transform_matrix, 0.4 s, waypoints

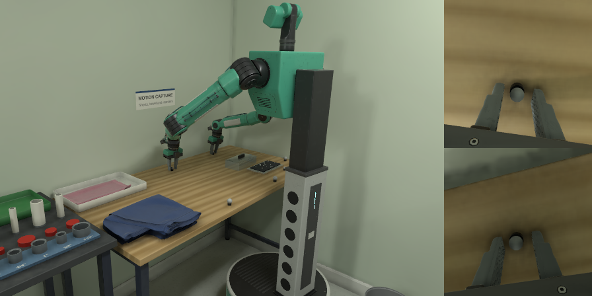R 753 -126 20, 20 3 -98, 12 -99 -1, 33. L 633 287 20, 8 1 -100, 5 -100 -1, 33. Base. Camera -1026 1310 702, 73 -62 -27, -64 -77 3
right matrix: 0.972 0.122 0.200 0.753 0.119 -0.992 0.030 -0.126 0.202 -0.006 -0.979 0.020; gripper: 0.033
left matrix: 0.995 0.051 0.085 0.633 0.050 -0.999 0.011 0.287 0.085 -0.006 -0.996 0.020; gripper: 0.033
base: 0.000 0.000 0.000

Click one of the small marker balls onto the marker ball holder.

right matrix: 0.972 0.122 0.201 0.753 0.119 -0.992 0.030 -0.126 0.203 -0.006 -0.979 0.018
left matrix: 0.995 0.051 0.086 0.633 0.050 -0.999 0.011 0.287 0.086 -0.007 -0.996 0.019
